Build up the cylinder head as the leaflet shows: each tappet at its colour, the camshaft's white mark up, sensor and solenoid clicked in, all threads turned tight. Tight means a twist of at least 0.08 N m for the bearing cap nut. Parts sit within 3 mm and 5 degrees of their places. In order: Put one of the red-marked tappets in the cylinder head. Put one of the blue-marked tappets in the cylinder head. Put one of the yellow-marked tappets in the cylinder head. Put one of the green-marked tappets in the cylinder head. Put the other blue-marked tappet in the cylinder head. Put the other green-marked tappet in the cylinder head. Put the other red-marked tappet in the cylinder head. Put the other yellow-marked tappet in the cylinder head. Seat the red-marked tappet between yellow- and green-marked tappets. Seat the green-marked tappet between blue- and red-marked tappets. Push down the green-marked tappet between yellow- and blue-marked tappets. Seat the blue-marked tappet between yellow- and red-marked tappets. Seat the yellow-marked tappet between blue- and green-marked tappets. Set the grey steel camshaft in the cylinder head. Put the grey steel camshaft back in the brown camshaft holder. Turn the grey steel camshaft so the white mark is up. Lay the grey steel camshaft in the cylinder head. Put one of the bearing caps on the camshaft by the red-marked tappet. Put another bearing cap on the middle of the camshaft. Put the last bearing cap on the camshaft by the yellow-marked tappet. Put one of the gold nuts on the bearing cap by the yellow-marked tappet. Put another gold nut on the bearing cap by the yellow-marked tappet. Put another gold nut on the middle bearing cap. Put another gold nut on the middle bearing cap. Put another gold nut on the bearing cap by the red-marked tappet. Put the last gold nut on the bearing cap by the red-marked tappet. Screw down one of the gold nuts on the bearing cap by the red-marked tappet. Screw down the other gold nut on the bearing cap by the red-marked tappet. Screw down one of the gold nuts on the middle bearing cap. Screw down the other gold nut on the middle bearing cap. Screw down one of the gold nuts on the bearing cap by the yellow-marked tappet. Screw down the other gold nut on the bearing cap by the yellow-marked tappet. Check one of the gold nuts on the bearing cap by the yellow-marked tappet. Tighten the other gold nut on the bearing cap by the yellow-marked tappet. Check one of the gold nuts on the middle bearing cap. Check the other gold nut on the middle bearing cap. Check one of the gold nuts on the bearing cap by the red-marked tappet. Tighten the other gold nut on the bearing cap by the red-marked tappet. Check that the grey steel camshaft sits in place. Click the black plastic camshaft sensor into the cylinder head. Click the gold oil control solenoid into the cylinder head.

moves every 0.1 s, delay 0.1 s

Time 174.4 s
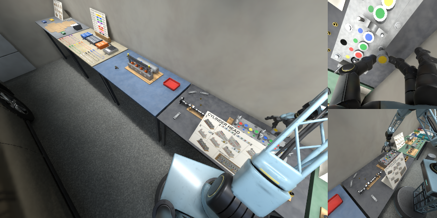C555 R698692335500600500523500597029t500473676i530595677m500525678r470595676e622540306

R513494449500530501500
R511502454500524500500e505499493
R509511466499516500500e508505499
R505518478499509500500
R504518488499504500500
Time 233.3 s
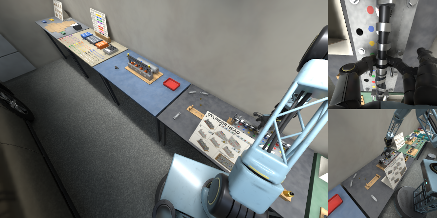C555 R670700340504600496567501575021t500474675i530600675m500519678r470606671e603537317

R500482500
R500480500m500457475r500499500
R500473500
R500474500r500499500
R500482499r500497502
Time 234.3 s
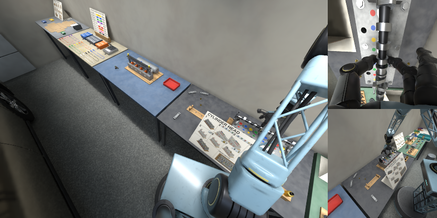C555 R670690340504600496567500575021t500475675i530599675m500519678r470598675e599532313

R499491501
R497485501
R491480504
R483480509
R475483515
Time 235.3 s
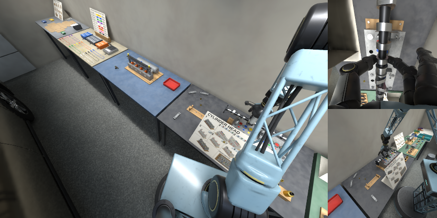C555 R649684353504600496566500575021t500475675i530599675m500519678r470594676e584527315

R457497526501500501500
R457497526
R458497525501500501500
R458497525501500501500
R457497526501500502500
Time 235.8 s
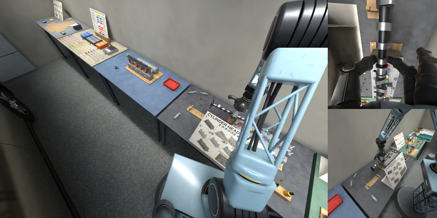C555 R626686368503600498566500575021t500475675i530599675m500519678r470594676e571527318

R458497526
R458498525501500501500
R458499526
R458501526502500501500e477509509
R459503525e477510510
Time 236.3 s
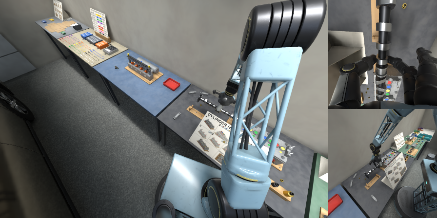C555 R603688382501600499566500575021t500475675i530599675m500519678r470594676e559529323

R459506524501500501500
R460508525
R463512522
R467515520501499501500
R473518516
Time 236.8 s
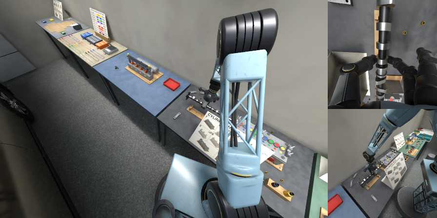C555 R582696395500600499566500575021t500475675i530599675m500519678r470594676e548536330

R481519512
R487519507
R492517504
R497512501
R500507500
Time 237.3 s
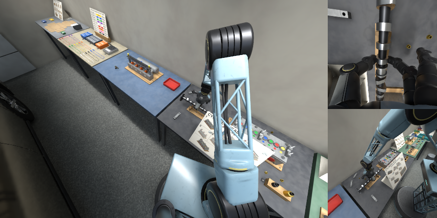C555 R573709400500600500566500575021t500475675i530599675m500519678r470594676e544545338

R500502500
hold
hold
hold
hold
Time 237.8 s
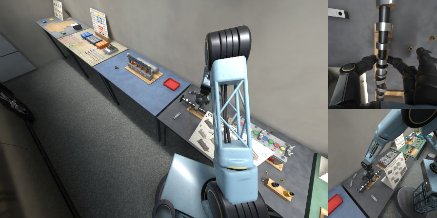C555 R573712401500600500566500575021t500475675i530599675m500519678r470594676e545548340

hold
hold
R500493498
hold
hold
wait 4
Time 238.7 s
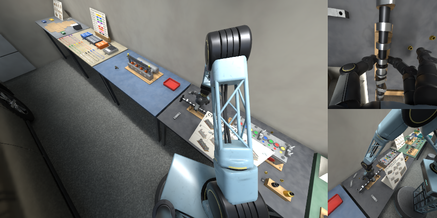C555 R573712400500600500566500575021t500475675i530599675m500519678r470594676e545548340

R500499499500501500500
R500504499
R500507499500501500500
R501505500
R501504499
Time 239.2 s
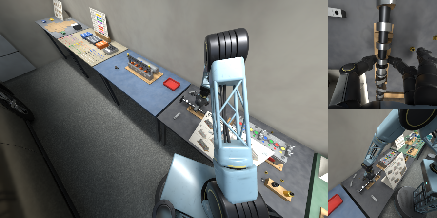C555 R573716400500600500567500574021t500475675i530599675m500519678r470594676e545550341

R501502499
R500501499
R499500499
R499500499
R500500500
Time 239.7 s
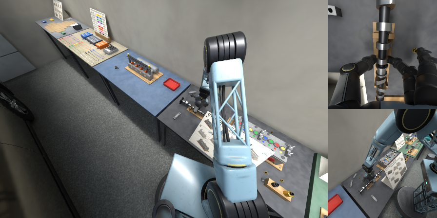C555 R573721400500600500567500574021t500475675i530599675m500519678r470594676e546553344

R500499499
R500498499
hold
hold
R500502499t500515495m500476490
Rt500499500m500499500
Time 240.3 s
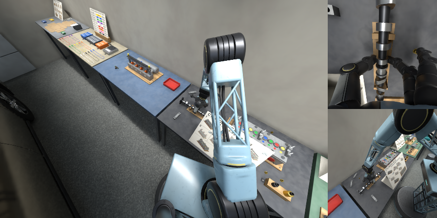C555 R573722400500600500567500574021t500475675i530599675m500519678r470594676e546554345

Rm500501500
hold
Rt500499500m500501500
Rt500498500i500502499m500501500r500502499
Rt500494500i500503498m500506500r500504498
Rt500491500i500514491m500511499r500516492
Rt500491500i500518488m500511499r500520489
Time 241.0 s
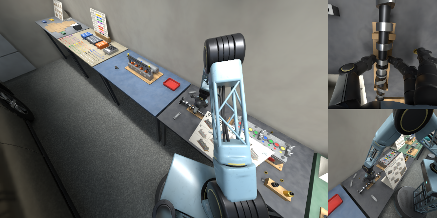C555 R573723400500600500567500574028t500471676i530600674m500523678r470596675e546555345

R500499500t500495500i500516489m500507500r500516490
Ri500512491r500514490
Ri500508494r500510492
Ri500505496r500507494
Ri500502498
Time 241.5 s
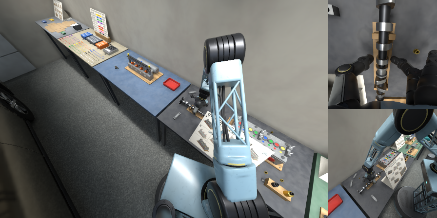C555 R573722400500600500567500574046t500464676i530623659m500533678r470621660e546555345

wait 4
R500500500
hold
hold
R500500500
hold
R500499500
R500492500
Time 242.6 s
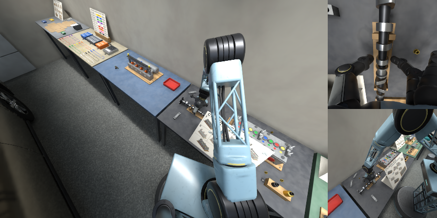C555 R573723401500600500567500574046t500464676i530624657m500533678r470624657e546555345

R500483500t500501500m500498500
R499473501t500505500m500495500e490484488
R497465502t500508500e487480484
R492456507t500506500m500495500e485476480
R486451512t500504500m500495500e483477479
